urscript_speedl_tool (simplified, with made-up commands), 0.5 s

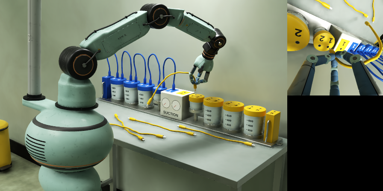R 259 465 1923, -29 89 35, -60 -46 66, 4, tips 0 -9 142, 11 2 146, -10 3 146. Base. Camera 676, 0 27 96, 100 0 0

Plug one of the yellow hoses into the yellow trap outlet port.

speedl(in_tool([-0.008, -0.003, 0.001, -0.02, 0.04, -0.07]), a=5)
rq_move(236)
set_thumb([0.000, 0.000, 0.000])
set_index([0.000, 0.000, 0.000])
set_middle([0.000, 0.000, 0.000])
set_base([0.000, 0.000, 0.000])
